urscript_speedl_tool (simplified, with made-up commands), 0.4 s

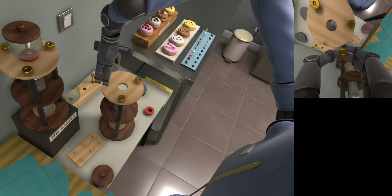R -49 653 611, -7 100 -1, -13 -1 -99, 19, tips 0 -23 176, 15 19 178, -15 18 178. Camera 1816, 14 77 62, 98 -18 0

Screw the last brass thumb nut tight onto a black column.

speedl(in_tool([0.004, -0.121, -0.009, -0.05, 0.01, -0.71]), a=5)
rq_move(248)
set_thumb([0.000, 0.000, 0.000])
set_index([0.000, 0.000, 0.000])
set_middle([0.000, 0.000, 0.000])
